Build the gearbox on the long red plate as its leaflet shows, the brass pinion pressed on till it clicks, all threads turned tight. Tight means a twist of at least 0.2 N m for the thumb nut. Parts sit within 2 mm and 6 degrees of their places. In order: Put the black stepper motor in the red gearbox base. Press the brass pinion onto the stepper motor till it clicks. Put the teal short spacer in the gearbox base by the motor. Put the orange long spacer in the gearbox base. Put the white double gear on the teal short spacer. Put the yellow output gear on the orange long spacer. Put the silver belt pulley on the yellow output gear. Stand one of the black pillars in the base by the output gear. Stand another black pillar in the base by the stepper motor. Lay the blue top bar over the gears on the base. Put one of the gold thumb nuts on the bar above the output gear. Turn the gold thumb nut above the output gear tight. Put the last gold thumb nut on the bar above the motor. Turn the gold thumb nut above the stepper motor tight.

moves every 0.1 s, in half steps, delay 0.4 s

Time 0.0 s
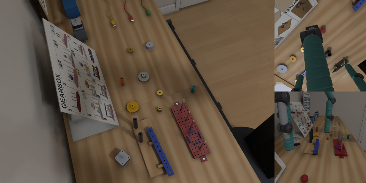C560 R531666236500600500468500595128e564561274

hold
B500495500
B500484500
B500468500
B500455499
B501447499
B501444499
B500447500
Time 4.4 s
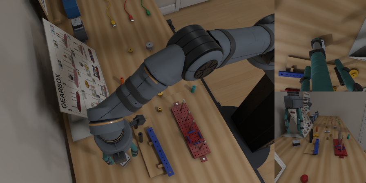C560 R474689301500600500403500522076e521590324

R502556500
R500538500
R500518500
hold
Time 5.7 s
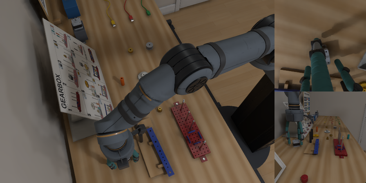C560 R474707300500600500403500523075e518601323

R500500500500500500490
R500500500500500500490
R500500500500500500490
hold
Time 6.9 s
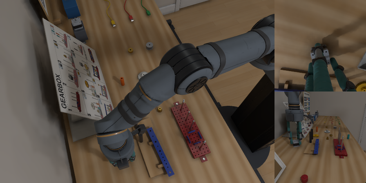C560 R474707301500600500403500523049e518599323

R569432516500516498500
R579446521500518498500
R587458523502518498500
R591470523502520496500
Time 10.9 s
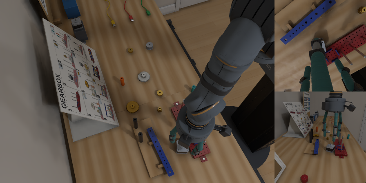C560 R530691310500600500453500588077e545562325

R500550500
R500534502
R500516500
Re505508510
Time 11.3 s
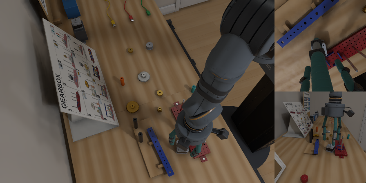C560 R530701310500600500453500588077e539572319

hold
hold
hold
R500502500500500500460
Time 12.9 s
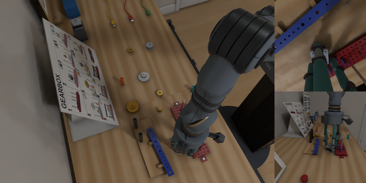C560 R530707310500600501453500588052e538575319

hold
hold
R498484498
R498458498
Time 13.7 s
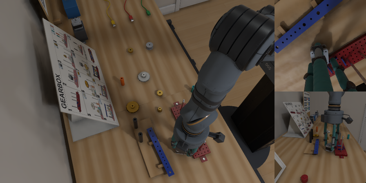C560 R530703310500600500453501588052e540572321

R519430515502482500500
R529452524502474498500
R534472528502470498500
R536484528500470498500
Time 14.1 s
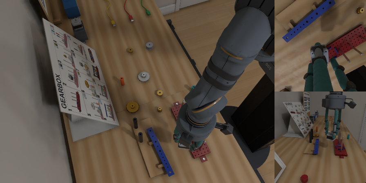C560 R531683311500600500451500587051e550557330

R536492528500470498500
R534496526502474498500e519494525
R521498515502486498500
hold
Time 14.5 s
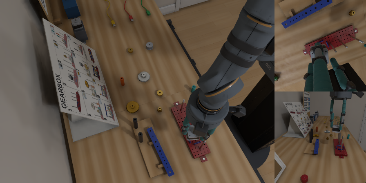C560 R538676316500600500433500574051e558551338

hold
R498500498500500500500
R500498500
hold
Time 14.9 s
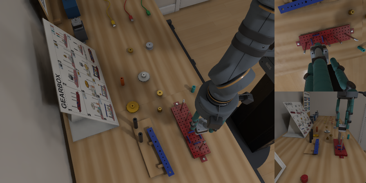C560 R543675320501600501424500566051e561550341

hold
hold
R500508502500490500500
R502516502500482500500e494512498
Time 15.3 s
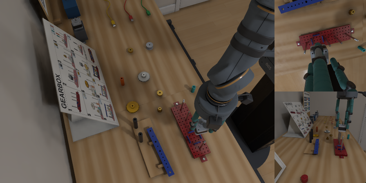C560 R543675320501600501425500566051e561550341

R502522502500484500500e492516498
R500524502500490502500
R500522502
R500522500
R500530500
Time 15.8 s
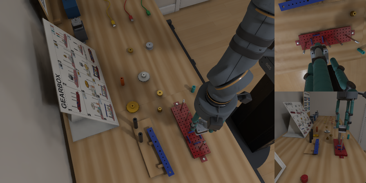C560 R543677320501600501420500560051e560552340

R500542500e481534479
R502558500e479548477
R502568500e476560472
R500560502
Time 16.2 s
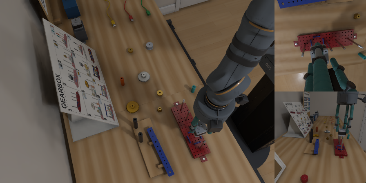C560 R543683320500600501418499557051e557555338

R500546502498500500500
R500530500e490530493
R500520500e498520502
R502510500e502512504
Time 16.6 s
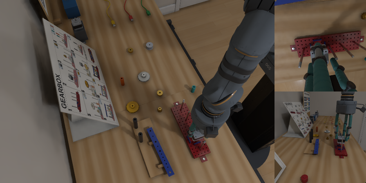C560 R543697320500600502418499557051e551568330

hold
hold
hold
R500502500500498500510
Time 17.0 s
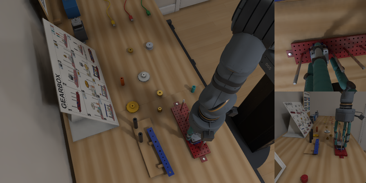C560 R543704320500600501418499557051e550573330

R500502500500500500509
hold
hold
hold
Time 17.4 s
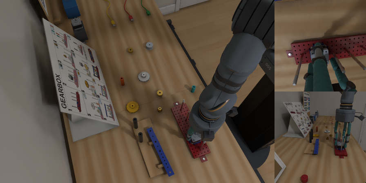C560 R543704320500600501418500557051e550572330

hold
R500484500
R500468500
R500450500
R500436500
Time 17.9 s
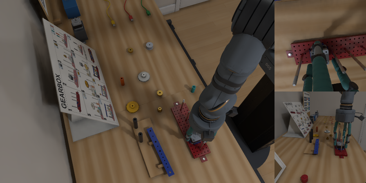C560 R543704320500600501418500557060e550573329

R500430500
R496430504502500498496
R477440521
R456456539500502500492
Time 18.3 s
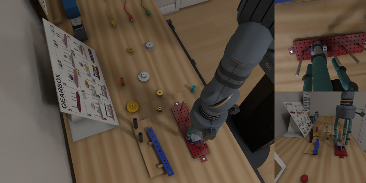C560 R543697320500600501418500557060e552567333

R440476557500506500500
R432494566500506500494
R430504566500506500500
R430510564500506500493
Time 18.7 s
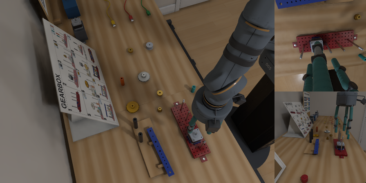C560 R541682322500600501418500557056e557556342

R434526560500506502500
R443546555502506502493
R455566543502506502500
R466576530500506502496
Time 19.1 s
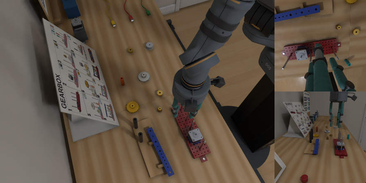C560 R527680335501600500420501560047e551556354

R477568521
R485550515500504502500
R494526508
R500508502
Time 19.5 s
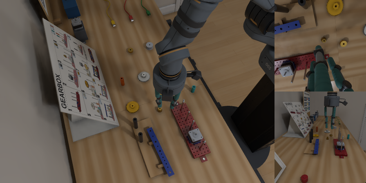C560 R514689347501600500423501563036e540564359

hold
hold
R498520498
R496540498
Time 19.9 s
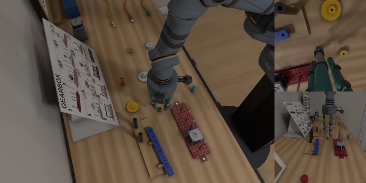C560 R510700350501600500425501566034e532573359

R496540498
R498530498500500502500
R500516500
R502506500
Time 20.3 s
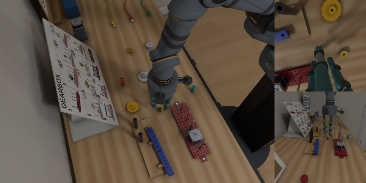C560 R511702350500600500425500566034e531574359

hold
hold
hold
R500500500500500500466
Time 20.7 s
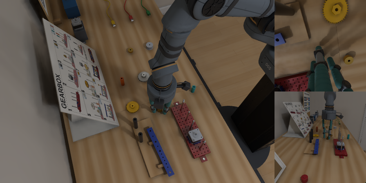C560 R510709350500600500425500566034e528580357

hold
hold
hold
hold
hold
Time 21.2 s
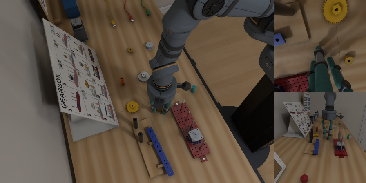C560 R510709350500600500425500566030e528580357

hold
hold
hold
hold
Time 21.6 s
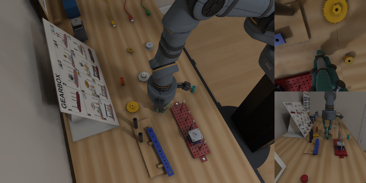C560 R510709350500600500425500566013e528580357

R500478500
R502454498
R519436483
R536428464
R551432449
R562442442
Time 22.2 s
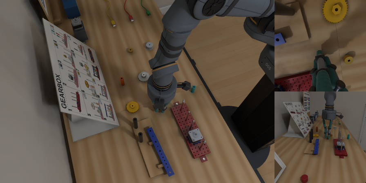C560 R510706350500600500425500566013e531576358

R566446438e564456472
R566450436
R570462434
R570476430
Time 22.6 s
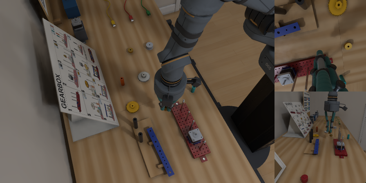C560 R517692343499600500425499566013e540566355

R560488439
R547496455
R526500475
R508500492
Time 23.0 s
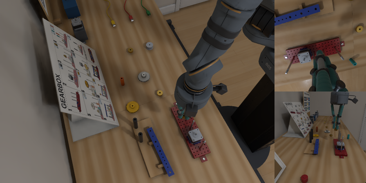C560 R532682330499600500425499566013e553557348

hold
hold
hold
R500522500
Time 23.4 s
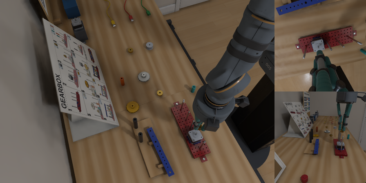C560 R542680320499600500425499566013e559555342

R500544500
R500552500
R500548500
R500534500
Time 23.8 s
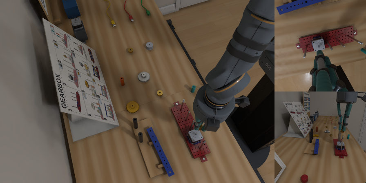C560 R542680320500600500425500566013e559555342

R500520500
R500516500
R500518500
R500518500
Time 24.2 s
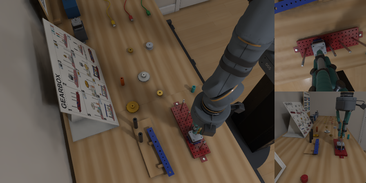C560 R542692320500600500425500566013e553563334

R500516500
hold
hold
R500502500
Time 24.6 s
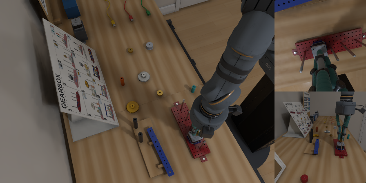C560 R542695319500600500425500566013e552565333

hold
R500502500
R500506500
R500510500
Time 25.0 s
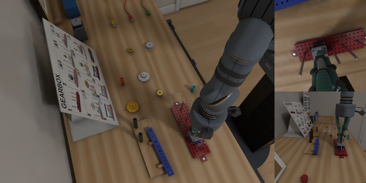C560 R542697319500600500425500566013e551567332

R500516500
R500520500
R500520500500500500500
R500518500
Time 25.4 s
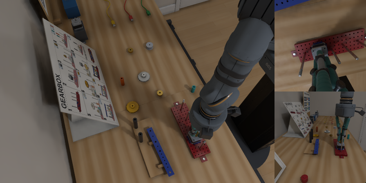C560 R542697319500600500425500566013e551567332

R500506500
R500496500
R500494500
hold
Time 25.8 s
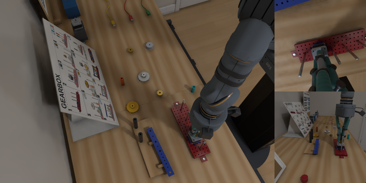C560 R542697319499600500425500566013e551567332

hold
R500496500
hold
hold
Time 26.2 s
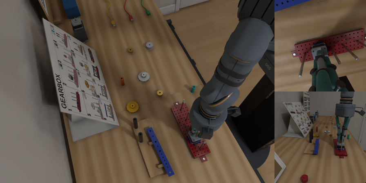C560 R542697319500600500425500566013e551567332

R500500500
R500504500
R500506500
hold
hold
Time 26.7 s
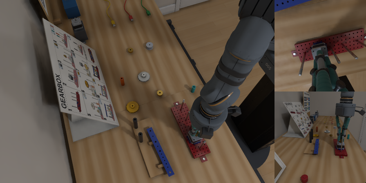C560 R542697319500600500425500566013e551566332

R500500500500500500513
hold
hold
hold
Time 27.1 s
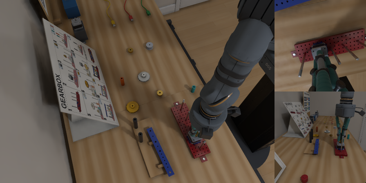C560 R542697319499600500425500566013e551567332

hold
hold
hold
hold
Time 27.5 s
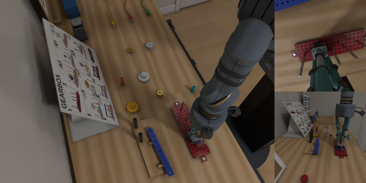C560 R542697319499600500425500566025e551567332

R500482500
R500462500
R502442500
R502432504
R502440530
R506460560502500498503e526472570
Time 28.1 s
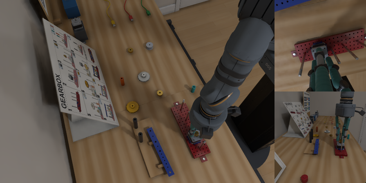C560 R542695319499600500425500566026e553563334

R509484585e523490582
R510504595e517500577
R510516595e512510571
R509522591e510514567
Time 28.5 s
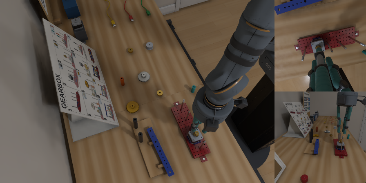C560 R542683322499600499425500566026e558556342

R511530589
R511536589500500500503
R509540585
R509542581
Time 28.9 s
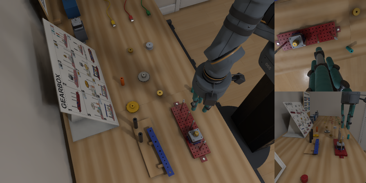C560 R544683344500600500425500566029e563556362

R508534569
R505524550
R503512524
hold
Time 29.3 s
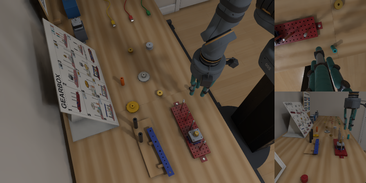C560 R546690361500600500424500565032e559559369

R498498500
hold
hold
R498520500
